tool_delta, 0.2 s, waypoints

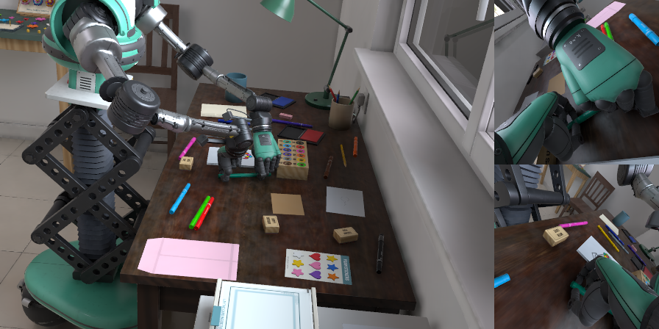R -9 785 1471, -1 100 0, -22 0 98, 0, tips 19 35 105, 19 56 107, 6 45 63, -10 43 56, -22 42 51. L 97 783 1493, 2 100 2, -25 -1 97, 0, tips 17 -38 105, 18 -57 108, 6 -45 63, -10 -43 56, -22 -42 51. Base. Camera 780, 3 44 90, 100 -8 0

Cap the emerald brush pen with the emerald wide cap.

R488499500500499500500t503526483i506476481m500499500r500500500l500500500 L504500502500500502501t504477485i506525480m500500500r500500499l501501501 B500500500
